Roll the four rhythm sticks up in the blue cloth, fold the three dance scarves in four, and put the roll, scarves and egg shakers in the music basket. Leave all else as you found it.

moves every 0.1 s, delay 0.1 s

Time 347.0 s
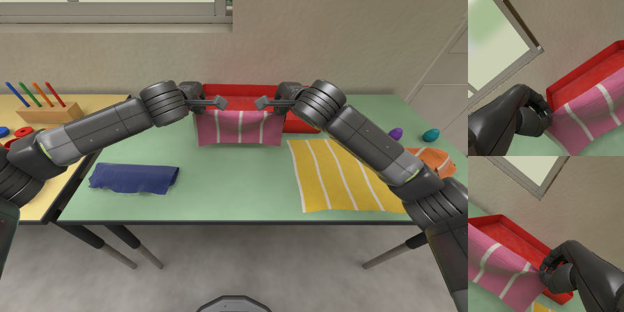C547 R534586373495591542500458591000t517544622i521557624m504556624r488554622l473555609e599585292 L476586374506591542498542409000t516456622i522443625m504446624r488448621l473447609e402568296 E500540

hold
hold
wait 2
R500501498 L500501499
R500505496 L500505497
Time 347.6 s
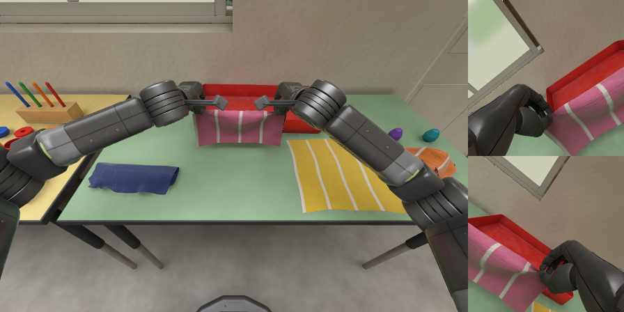C547 R534586373495591542500458591000t517544622i521557624m504556624r488554622l473555609e599585292 L476586374506590542498542409000t516456622i522443625m504446624r488448621l473447609e402568296 E500540

R500509494 L500510494
R500514491 L500514491
R500517489 L500516488
R500518487e508507490 L500518486
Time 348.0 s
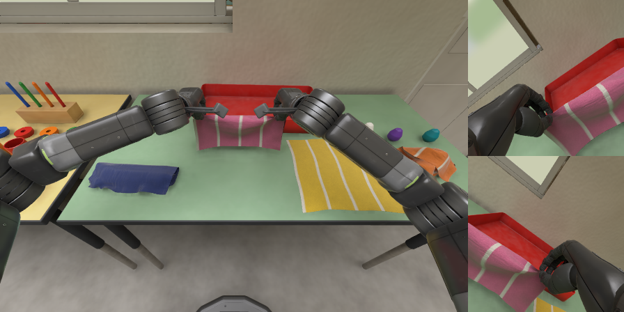C547 R534591370495591542500458591000t517544622i521557624m504556624r488554622l473555609e600588290 L476591371506590542498542409000t516456622i522443625m504446624r488448621l473447609e401571295 E500540

R500518485 L500518485
R500517483 L500517484
R500518482 L500517482
R500516481 L500517480
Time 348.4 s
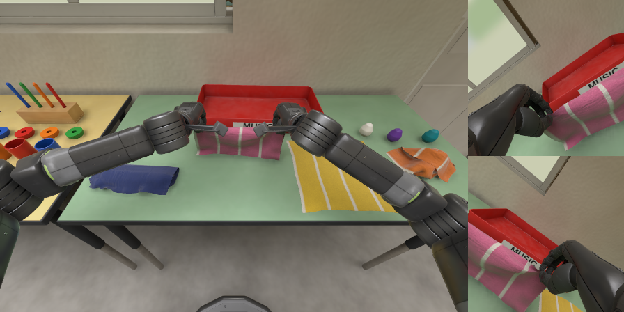C547 R534598364495591542500458591000t517544622i521557624m504555624r488554622l473555609e603591286 L476598365506590542498542409000t516456622i522443625m504446624r488448621l473447609e399575292 E500540

R500515480 L500516480
R500516480 L500516480e495506495
R500516481 L500516481499500500500
R500516481499500500500 L500516481
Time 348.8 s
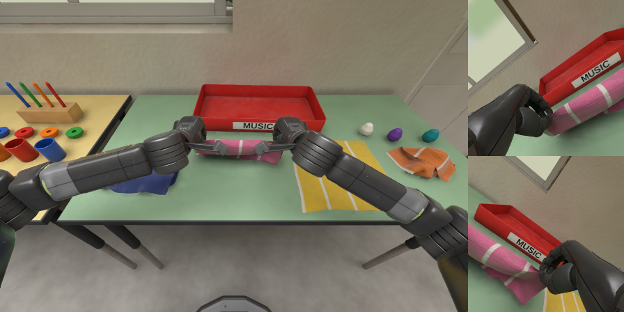C547 R534603357495590542500458591000t517544622i521557624m504555624r488554622l473555609e605594282 L476603358506590542498542409000t516456622i522443625m504446624r488448621l473447609e397577290 E500540

R500516481 L500516481499500500500
R500516481498500500500 L500516481499500500500
R500516481e506504489 L500516481498500500500
R500516482499500500500e506503489 L500516481
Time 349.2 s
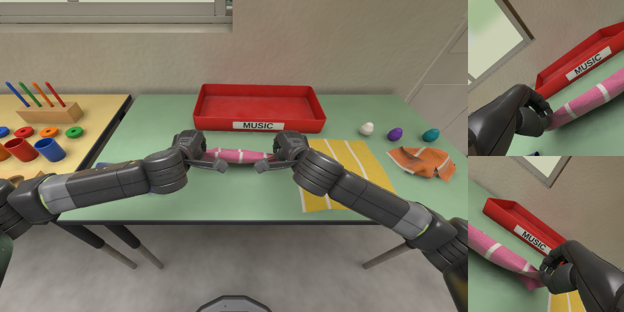C547 R534609350495591541500459591000t517544622i521557624m504555624r488554622l473555609e607597278 L476609350507591541498541409000t516456622i522443625m504446624r488448621l473447609e396581288 E500540

R500516481499500500500e506505489 L500515481499500500500
R500516481498500500500 L501516481498500500500
R500515481498500500500 L500515481
R500515481498500500500 L500515480497500500500
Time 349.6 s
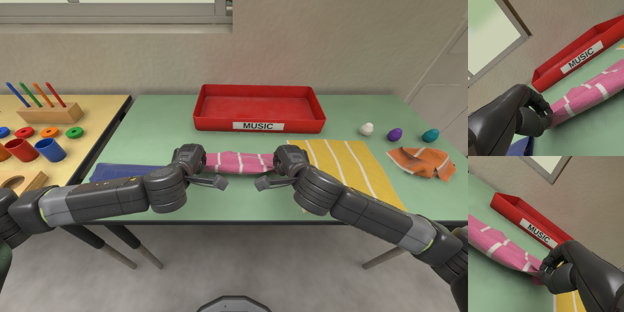C547 R534616342495592539500461592000t517544622i521557624m504555624r488554622l473555609e609600273 L476616343506592539498539408000t516456622i522443625m504446624r488448621l473447609e395584285 E500540

R500515480497500500500 L500515480497500500500
R500514480497500500500 L500514481497500501500e499505496
R500514480497500500500 L500514481497500501500e499504497
R500512481497500500500 L500512481497500500500
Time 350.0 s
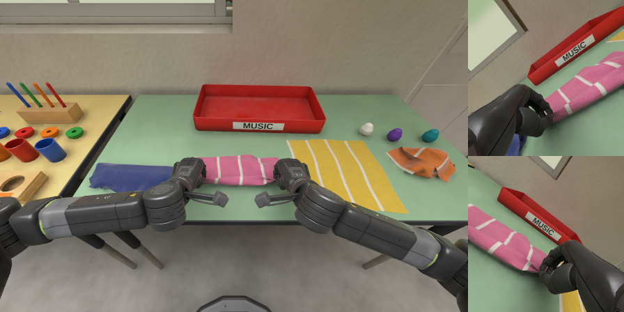C547 R534622333494593535500465594000t517544622i521557624m504555624r488554622l473555609e611603268 L476622334506594535498535406000t516456622i522443625m504446624r488448621l473447609e394588283 E500540

R500510483496500500500 L500510482497500500500
R500507486 L500507485497500500500
R500505489497500500500 L500505489
R500503493 L500504494498500500500
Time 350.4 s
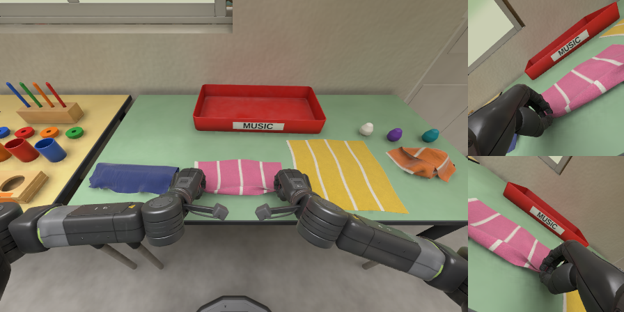C547 R535625328494595532500468595000t517544622i521557624m504555624r488554622l473555609e612603266 L476625329506595532498532405000t516456622i522443625m504446624r488448621l473447609e394589281 E500540

hold
hold
L500500500
hold
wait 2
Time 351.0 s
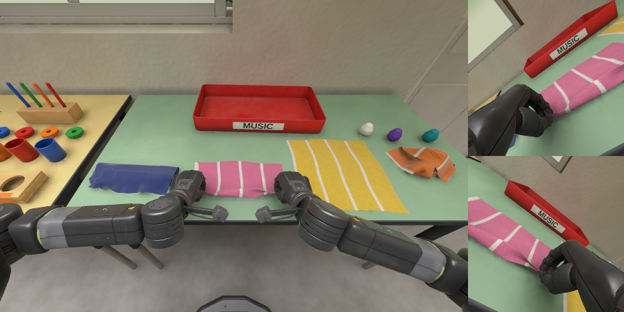C547 R535626327494595530500470595000t517544622i521557624m504555624r488554622l473555609e612604266 L476626328506595530498530405000t516456622i522443625m504446624r488448621l473447609e394590281 E500540

R499501501
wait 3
Lt500493498i499507498m500501500
Lt500499500i499505499m500500501r499498500l500498500
R500500499t500504499i499495499 L500500499t499507502i499499500m500496501r499493500l500494500
R500499499t499499501i499498500m500502501r500503500l500503501 L500499499t499510502i500498500m500495501r500492500l500494500
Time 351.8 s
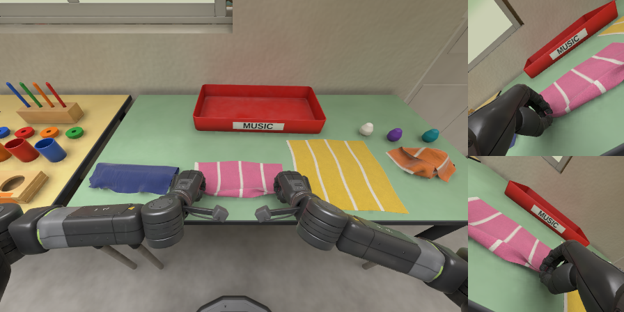C547 R534626327494595530500470595000t517544622i521557624m504555624r488554622l473555609e612604266 L476626328506595530498531405000t516457623i521443626m504445625r488447621l473446609e394590281 E500540

R500498500t499490502i500504500m500506501r500508500l499508501 L500498499t499511501i500495499m500494500r500492500l500493500
R500497500t499488502i500506500m500507501r500509500l500507500 L500497500t500508500i500495500m500495500r500494500l500493500
R500497499t499488502i500507501m500506501r500507500l500507500 L500497499
R500496498t499492501i500506501m500505501r500506500l500506500 L500496498t500504500i500495500m500496500r500496500l500494500
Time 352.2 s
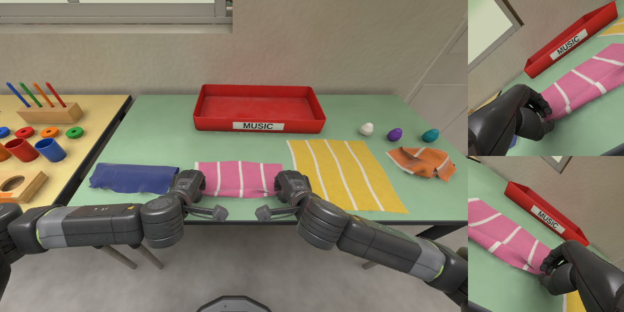C547 R534625327494595530500469595008t516537624i521559625m504560624r487560622l472561610e612604266 L476625327506595530498531405013t515467624i521440625m504439625r487439621l473438609e394589281 E500540

R500494498500499500500t500494500i500505500m500504500r500505500l500506500 L500494498500501500500t500505500i500495500m500495500r500495500l500495500
R500492498499497500500t500495500i500504500m500504500r500505500l500505500 L500492499499503500500t500505500i500495500m500495500r500495500l500495500
R501488500497493499500i500503500m500503500l500504500e509485506 L500488501497506501500t500505500i500496500m500496500r500496500l500496500
R501482503494488499500t500497500i500503500m500504500r500503500l500504500e512476509 L499482504494510501500i500497500m500497500r500497500l500497500
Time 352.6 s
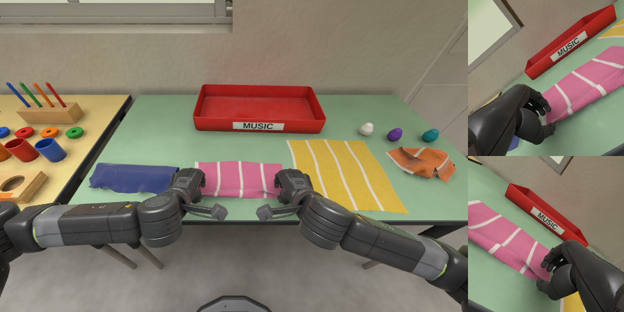C547 R534622326494595529497471596024t515527624i521566625m504566625r487567622l472569609e613601267 L476622327507595529495530405024t515473624i521433625m504433625r487433621l473431609e392587282 E500540

R501479505492485499500t500496500i500504500m500504500r500504500l500504500 L499480507492513501500t500504500i500496500m500496500r500496500l500496500
R500481505492484499500 L499481510492514501500
R500487504493483499500t500497500i500503500m500502500l500502500 L501487511493515501500e490476500
R499494504496483499500 L502493513495517501500
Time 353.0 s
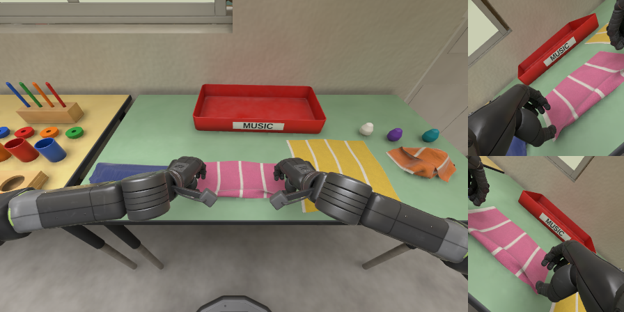C547 R534614328491598518477480595032t515523624i521570625m504570625r487571622l472573609e618591270 L476614330509598518477519405032t515477624i521429625m504429625r487429621l473427609e388577282 E500540

R497498503497482499500m500501500r500501500l500501500 L503498516497518501500t500501500i500499500m500499500r500499500l500499500
R495500503498482499500 L504500519498518501500
R493500504499482499500t500499500i500501500m500501500r500501500l500501500 L507501521499518501500t500501500i500499500m500499500l500499500
R492501504499482499500 L509501523499518501500
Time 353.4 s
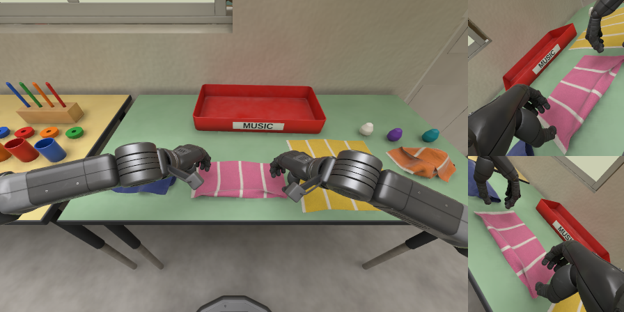C547 R533613329489599512456485588034t515522624i521572625m504571625r487572622l472574609e620588270 L477613335510599511457515411034t515478624i521428625m504428625r487428621l473426609e387573282 E500540

R490501504498482499500t500499500m500501500r500501500l500501500 L511501525499518501500t501502500i500499500m500499500r500499500l500499500
R488500503498482499500 L512500526498518501500
R487500503499482499500t500499500i500501500m500501500r500501500l500501500 L513500525498518501500i500499500m500499500l500499500
R486500503499482499500 L514500524499518501500l500499500
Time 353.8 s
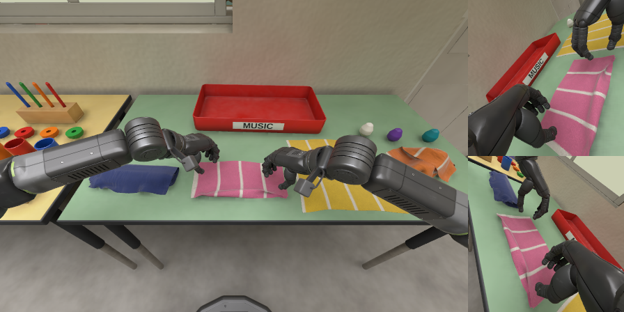C547 R528613330489599506432488573036t515522624i521572625m504572625r487573622l472575609e618586274 L482613346511599505433511426037t515479624i521427625m504427625r487427621l473425609e393570289 E500540

R486501502498482498500t500498500i500501500m500501500r500501500l500501500 L514501521499518501500i500499500m500499500r500499500l500499500
R485500502498482498500 L515500518499518501500
R485500501498482499500i500501500m500501500l500501500 L515500513499518502500t500501500i500499500m500499500l500499500e523498516
R485500501499482499500 L515500508499518502500e523499514
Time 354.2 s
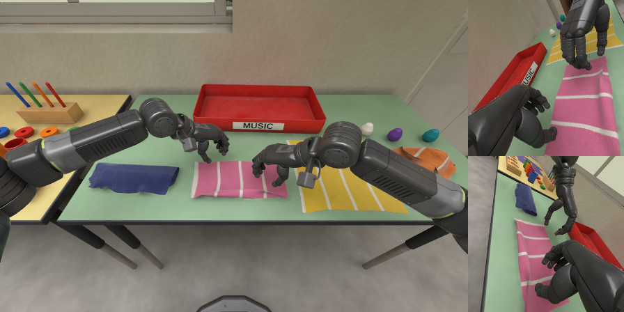C547 R523613331490600501416491554038t514520624i521573625m504573625r487574622l472576609e613585280 L488613354510599500417509445038t515479624i521426625m504426625r487426621l473424609e402569296 E500540

R485502500499482499500m500501500r500501500l500501500 L515501504499518501500r500499500l500499500e522502512
R483504499500482499500 L516503501500518500500e522505511
R482508499500482499500m500501500 L517508500500518500500t500501500i500499500m500499500l500499500
R480509500500482499500 L519510499500518501500
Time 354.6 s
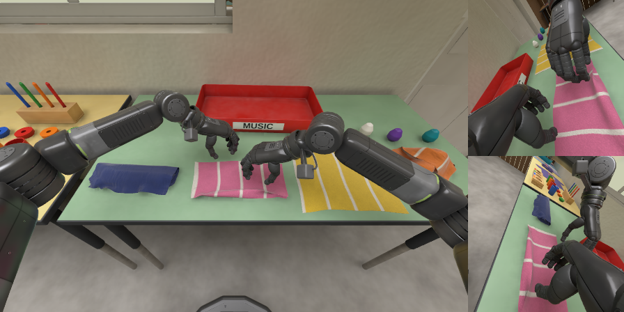C547 R517614331492600497406493534039t514520624i521574625m504574625r487575622l472576609e608585285 L494614356508600497407507465039t515480624i521426625m504426625r487425621l473423609e409570299 E500540

R480512499500483499500 L519512499500518501500
R480512499500484500500 L518512499501516500500
R483511499500487500500t501499500i500501500l501501500 L515511499501513500500
R485509499500489500500 L513509499500511501500
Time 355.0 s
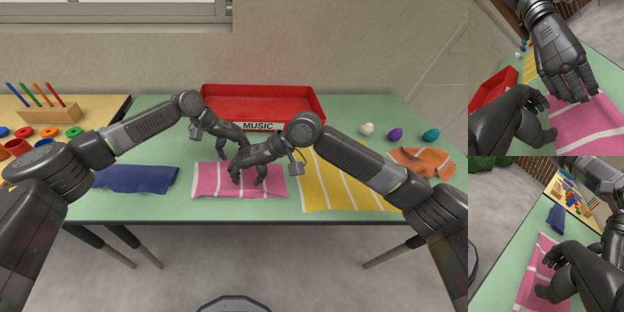C547 R509618331493600496401494510040t514520624i521574625m504575625r487575622l472577609e599588291 L501618356507600495401506489041t515481624i521425625m504425625r487425621l472423609e420573303 E500540

R490506499500493500500 L509506499500507501500
hold
R499501499
L499500500500500500500
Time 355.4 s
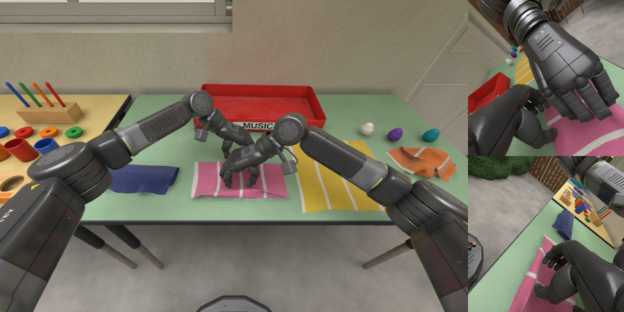C547 R505620331494600495400494499041t515519624i521575625m504575625r487575622l473578609e594589293 L505621356505600495400505499041t515481624i521425625m504425625r487425621l472423609e426575305 E500540

hold
hold
R500502498500500499500 L500502497
R500504497500500498500 L501504495500500501500
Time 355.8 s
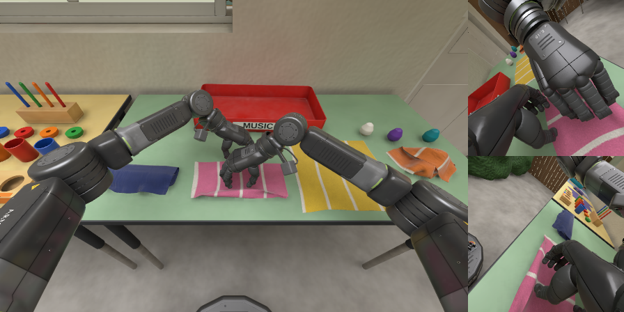C547 R505621331494600495400494499041t515519624i521575625m504575625r487575622l473578609e594589293 L505621356505600495400505499041t515481624i521425625m504425625r487425621l472423609e427575305 E500540

R500507495500500498500e501497501 L500507494
R499508495500500498500e501498500 L500507494500500502500
R500508496500500498500 L500508495501500502500
R499507497500500498500 L501507496501500502500
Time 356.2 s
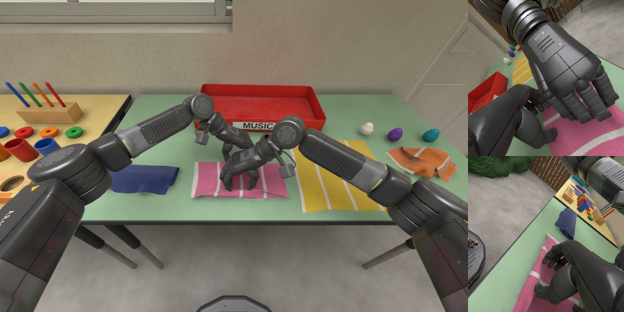C547 R505623330496600495400496499041t515519624i521575625m504575625r487575622l473578609e594588293 L505623355504600494400504499041t515481624i521425625m504425625r487425621l472423609e426576304 E500540

R500507498500500498500 L500507498500500501500
R500506499 L500506499
R500505499 L500505499
R500503499 L500503499
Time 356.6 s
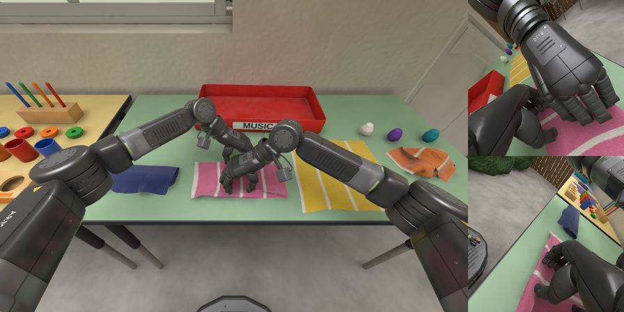C547 R505626329499600494400499499041t515519624i521575625m504575625r487575622l473578609e593589293 L505626354502600495400502499041t515481624i521425625m504425625r487425621l472423609e426577304 E500540

R500502499
hold
L500501499
hold
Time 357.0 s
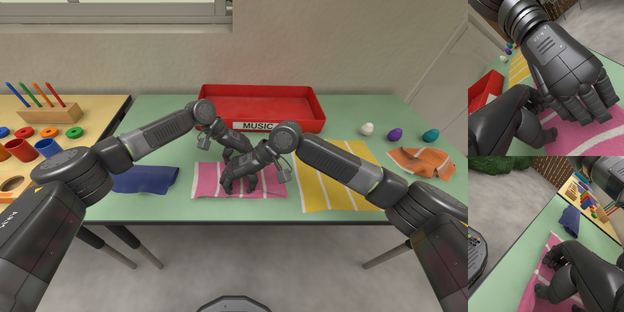C547 R505626329499600494400499499041t515519624i521575625m504575625r487575622l473578609e593589293 L505626354502600495400502499041t515481624i521425625m504425625r487425621l472423609e426577304 E500540

hold
hold
R500502499 L500501499
R500503499 L500503499
R500504499 L500505499
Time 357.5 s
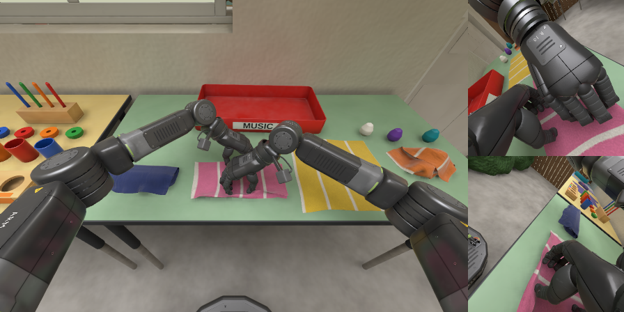C547 R505627329499600494400499499041t515519624i521575625m504575625r487575622l473578609e593589293 L505627354502600495400502499041t515481624i521425625m504425625r487425621l472423609e426577304 E500540

R500505499 L500505499
L500506499
hold
L499505499t500500501
Rt499500500
Rm500501501 Lm500499501
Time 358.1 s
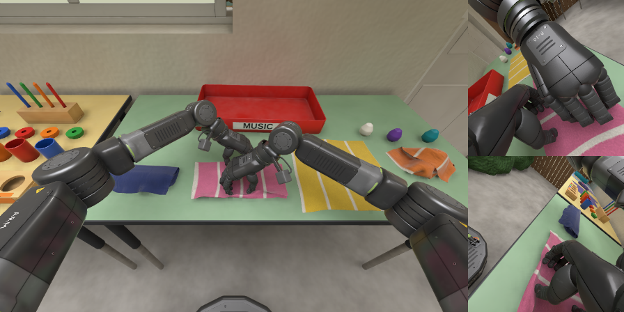C547 R505627330499600495400499499041t515518624i521575625m504575625r487575622l473578609e593590293 L505627354502600495400502499041t515481624i521425625m504425625r487425621l472423609e427577304 E500540

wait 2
R500504499500500500500t500501500r500497500l500496500 Lt500498500i500501500m500501500r500503500l500504500
Rt500506500i500497500m500499500r500495500l500494500 Lt500493499i500503500m500502500r500506500l500506500
L499505499
Rr500497500 L499505499500500499500
R500504499500500501500t500505499i500498500m500498500r500497500l500498500 Lt500496500i500502500m500502500r500502500l500502500
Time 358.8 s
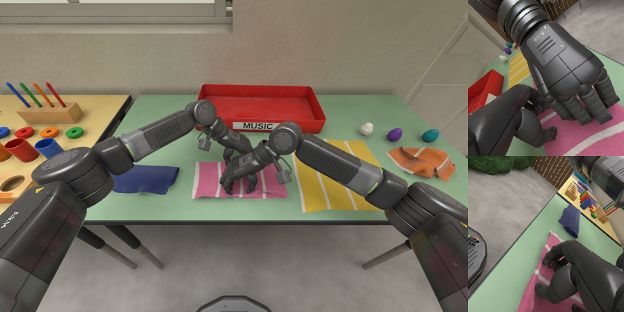C547 R505627330498600495400498500037t515521624i521573625m504574625r487571622l473572609e594590293 L505627354502600495400502499035t515477624i521427625m504427625r487430621l472428609e427577304 E500540

Ri500498500m500498500l500498500 Lt500497500i500502500m500502500r500502500l500502500
Ri500498500m500498500r500498500l500498500 Lm500502500
Rt500503500i500498500m500498500r500498500l500498500 L500505499499500499500t500496500i500502500m500502500r500502500l500502500
Li500502500m500502500r500502500l500502500
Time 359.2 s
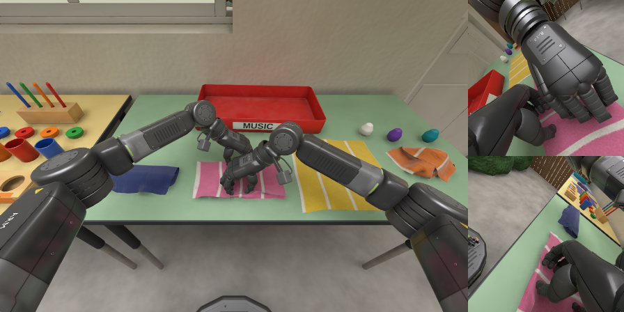C547 R505627330498600495400498500031t515525623i521571625m504572625r487568622l473570609e594590293 L505627354503600495400503499030t515474624i521430625m504429625r487432621l472430609e426578304 E500540

Ri500498500 Lm500502500l500502500
R501504499500500501500t500502500i500498500m500498500r500498500l500498500 Lt500497500i500502500m500502500r500502500l500502500
Rt500503500 L499505499500500499500i500502500m500502500r500502500l500502500
Ri500498500 Lt500497500i500502500m500502500r500502500l500502500
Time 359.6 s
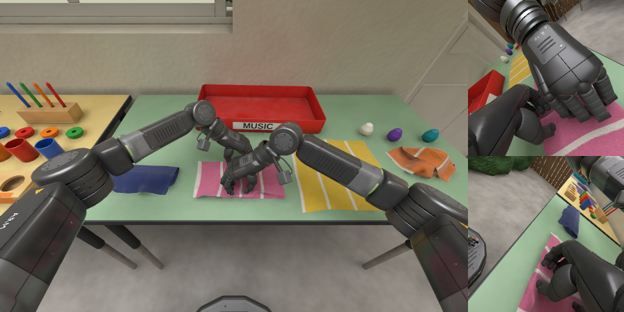C547 R505627330497600495400497500027t515527623i521569625m504570625r487566622l473568609e594590292 L505627354504600495400503499025t515471624i521432625m504431625r487435621l472433609e426578304 E500540

Rm500499500r500499500l500499500 Li500502500m500502500r500502500l500502500
Rt500502500i500498499m500498500r500499500l500498500 Lt500497500i500502500m500502500r500502500l500502500
Rt500502500r500498500 Lm500502500r500502500l500502500
Ri500498500 Lt500497500i500502500m500502500r500502500l500502500
Rt500502500 Lm500502500r500502500l500502500
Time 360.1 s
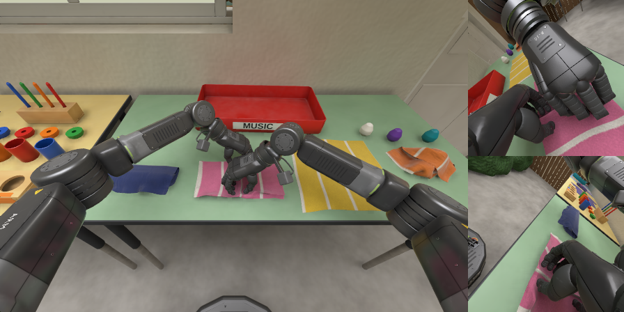C547 R505627330497600495400497500023t516529623i521566624m504567625r487564622l473566609e594590292 L505627354504600495400504499019t515468624i521435625m504434625r487438621l472436609e426578304 E500540

Li500502500m500502500
Rt500502500i500499500m500499500r500499500l500499500 Lt500498500i500502500m500502500r500502500l500502500
R499504500500500501500t500505499i500497499m500498500l500498500 Lt500495499i500504499m500503500
Rt500509498i500495499m500497500r500499500 L499504499500500499500t501491497i500506498m500504499r500502500l500502500
R500503499500500502500t500509498i500495499m500497500r500499500 Lt501491497m500504499r500502500
Ri500496499m500497500r500499500l500499500 L499503499500500499500i500504499l501502500
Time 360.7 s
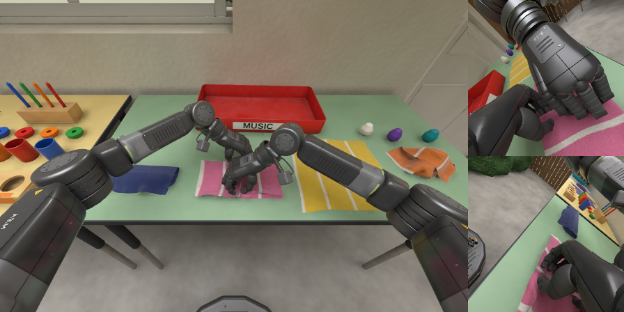C547 R505627330496600495400496500013t516536622i521563624m504565624r487562622l472564609e594591292 L505627354505600495400505499006t516461622i521441624m504439624r487441621l472439609e425579304 E500540

Rt500504499i500497499r500498500l500498500 L499503499500500499500i500502500
R500502499500500501500i500497499m500498500r500498500 L499503499500500499500
R500503499t500503500r500498500l500498500 L499503499500500499500r500501500
R500503499500500502500i500498500r500498500 L499504499500500499500t500496499i500503499m500501500l500501500
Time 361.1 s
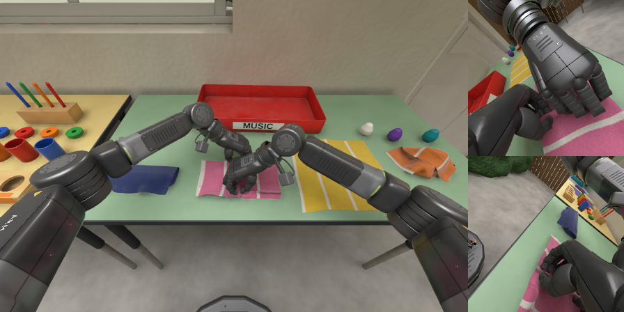C547 R505627329494600495400494500006t516540621i521560624m504562624r487560622l472562609e595591291 L505627354507600495400507499003t516459621i521441624m504440624r487442621l473440609e425579303 E500540

Ri500498500m500498500l500499500 L499504499500500499500
R500504499t500503499i500497500r500498500l500498500
Rm500497500 Lr500501500
Rt501504499i500496499r500498500l500498500 Lm500502500
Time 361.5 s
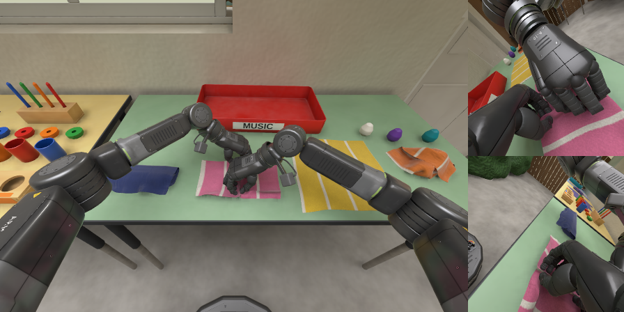C547 R505627330492600495400492500004t516541622i521558624m504560624r487557622l472559609e595592291 L505627354508600495400508499002t516459622i521441624m504441624r487444621l473441609e425580303 E500540

hold
hold
Rm500497500r500499500l500499500 Lt500496499
Rt500505498i500496499 Lt500495499i500504499
R501504499t500506498i500495499 Ll500501500
R501503499m500497499r500499500 Lt500494498
Rl500499500 L500503500i499505499m500502500r500501500
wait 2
L499503499t500494498i500506498m500502500r500501500l500501500
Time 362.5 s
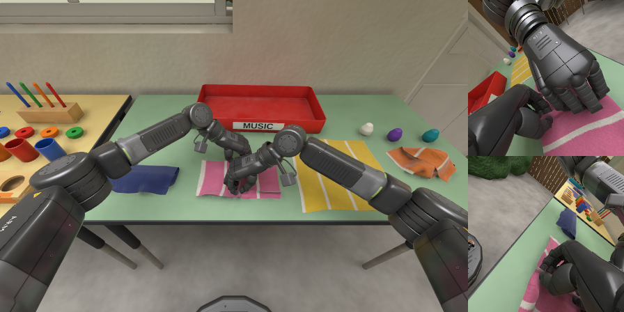C547 R505627330492600495400492500002t516541622i521558624m504559624r487555622l472557609e595592291 L505627354508600495400508499001t516458622i521441625m504442624r487445621l473442609e425580303 E500540

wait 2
R500502499t501506498 Lt500493498
L499502499
hold
R500501499i499495498r500499500 Lm500502499r500501500l500501500
L500501500i500506498
hold
Ri500495499
R500501499
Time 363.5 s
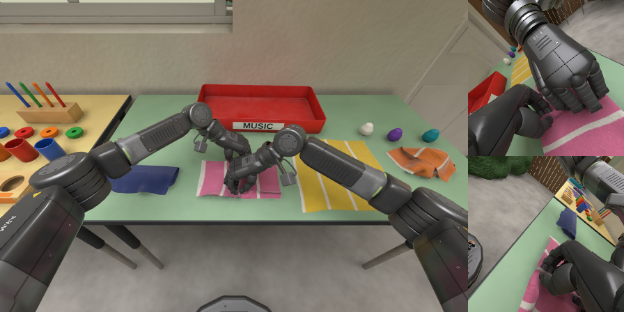C547 R505627329492600495400492500001t516542622i521557624m504559624r487555622l472557609e595592291 L505627354508600495400508499001t516458622i522442625m504443624r487446621l473444609e425579303 E500540

hold
R500500499t500506498m500497499l500499500 L500500499t500493497
R500499499 L500499499
R500497499t500507498i500495498 L499497499
R500495499r500499500 L500495499
R500494499 L500493499
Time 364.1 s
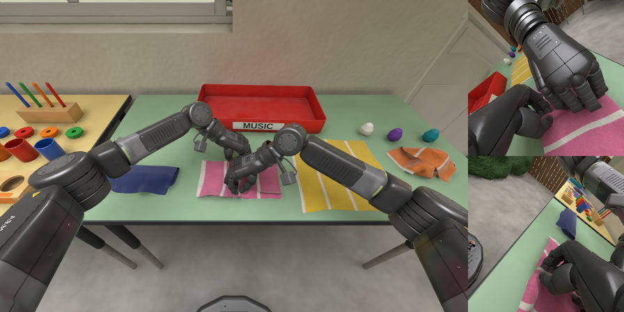C547 R505626329493600495400493500000t516542622i521557625m504557624r487555622l472556609e595591291 L505626354508600495400508499001t516458622i522442625m504443624r487446621l473444609e424579303 E500540

R500492500 L500492499
R501491500 L501491499
R502487499 L502488499
R503485499 L503484499
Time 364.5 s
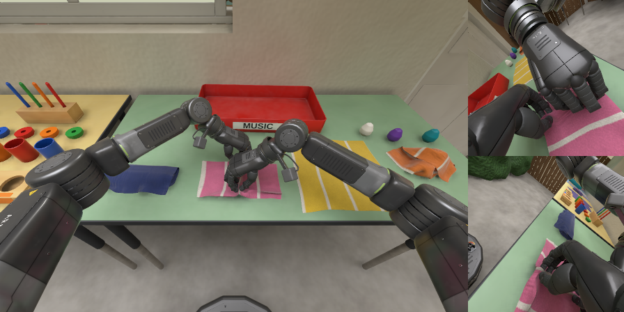C547 R506622329493600495400493500000t516542622i521557625m504557624r487554622l472556609e596589292 L505622354508600495400508499001t516458622i522442625m504443624r487446621l473444609e424577303 E500540

R504482499 L504481500
R505481499 L505481499
R504483499 L504483499
R503487500 L503487499
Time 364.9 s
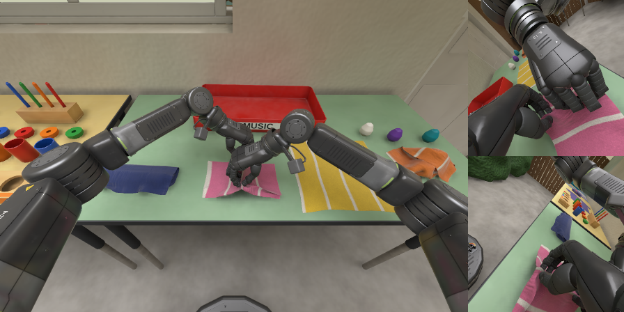C547 R507615329493600495400493500000t516542622i521557625m504557624r487554622l472556609e597587292 L507615354508600495400508499001t516458622i522442625m504443624r487446621l473444609e425575304 E500540

R501494499
hold
hold
L500500499
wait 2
R501495502 L500495502
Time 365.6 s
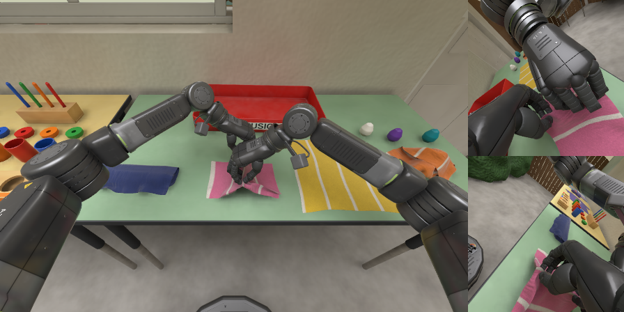C547 R508613329493600495400493500000t516542622i521557625m504557624r487554622l472556609e597585293 L507613354508600495400508499001t516458622i522442625m504443624r487446621l473444609e425573305 E500540

R501489504 L501489505
R502482508500499500500 L502482508
R502479510 L503478510e511484505
R503477512 L503477512e513483506
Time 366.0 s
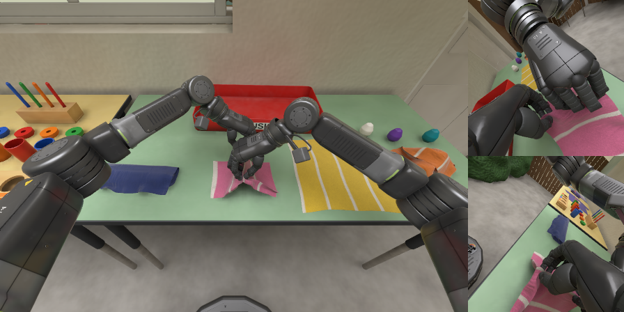C547 R508609331493600495400493499000t516542622i521557625m504557624r487554622l472556609e596583294 L508609356508600495400508499001t516458622i522442625m504443624r487446621l473444609e427571306 E500540

R503477513 L503477513500500500500e515483505
R503478514 L503478513
R503478514 L503478514
R504479515500500500500 L503479515
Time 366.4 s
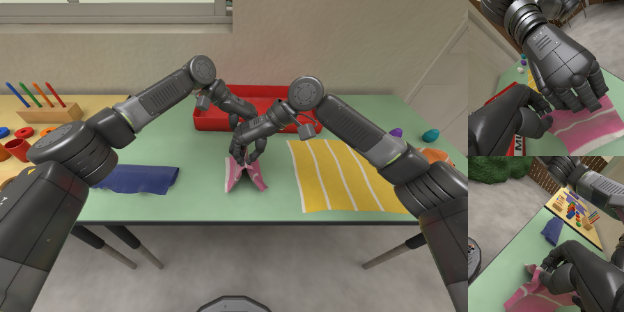C547 R509598338493600495400492499000t516542622i521557625m504557624r487554622l472556609e593577298 L509598362508600495400508499001t516458622i522442625m504443624r487446621l473444609e435563308 E500540

R504480516 L503480517i499506498
R503481518 L504480519
R503482518 L504482518
R502485514 L503486514
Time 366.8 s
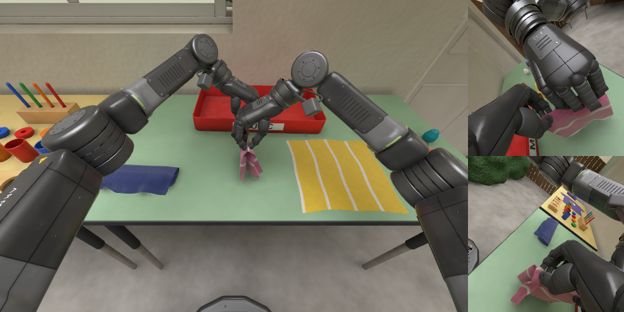C547 R511591344492600494400492499000t516542622i521557625m504557624r487554622l472556609e590573300 L510591368508600495400508499001t516458622i521442625m504443624r487446621l473444609e443557309 E500540

R502489510 L502490510
R501495505500500500500 L501494505
R500499501
hold
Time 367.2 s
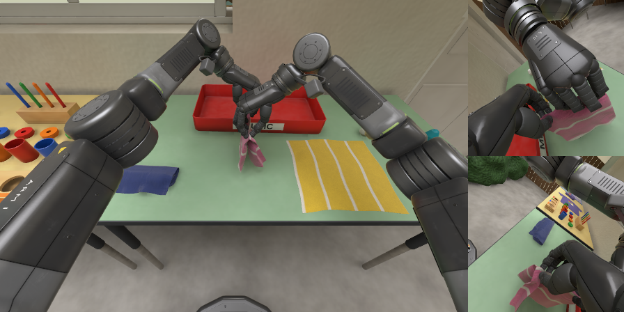C547 R512586349492600494400492499000t516542622i521557625m504557624r487554622l472556609e587569302 L512586373508600495400508499001t516458622i521442625m504443624r487446621l473444609e455551309 E500540

hold
hold
hold
hold
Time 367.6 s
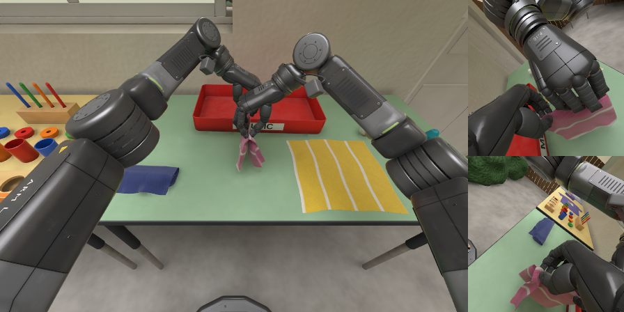C547 R512586349492600494400492499000t516542622i521557625m504557624r487554622l472556609e587570302 L512586373508600495400508499001t516458622i521442625m504443624r487446621l473444609e456551308 E500540

hold
hold
hold
hold
